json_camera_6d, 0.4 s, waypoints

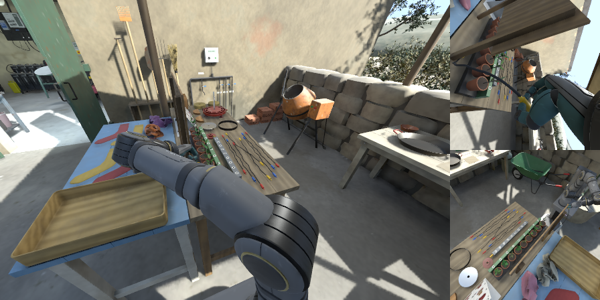R -91 53 516, 48 68 56, 22 -71 67, 1, tips 15 29 89, 15 48 91, 5 38 53. Base. Head -20 34. Camera 1512, 0 -82 -57
{"arm": {"position": [-0.091, 0.053, 0.516], "rotation": [-0.847, 0.196, 0.493, 0.224, -0.710, 0.667], "gripper": 0.001, "thumb": [0.015, 0.029, 0.089], "index": [0.015, 0.048, 0.091], "middle": [0.005, 0.038, 0.053]}, "base": [0.000, 0.000, 0.000], "head": [-0.346, 0.601]}

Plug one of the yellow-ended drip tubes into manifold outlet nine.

{"arm": {"position": [-0.088, -0.039, 0.438], "rotation": [-0.924, 0.319, 0.209, -0.186, -0.855, 0.484], "gripper": 0.000, "thumb": [0.016, 0.035, 0.087], "index": [0.016, 0.041, 0.088], "middle": [0.005, 0.038, 0.052]}, "base": [0.000, 0.000, 0.000], "head": [-0.346, 0.601]}
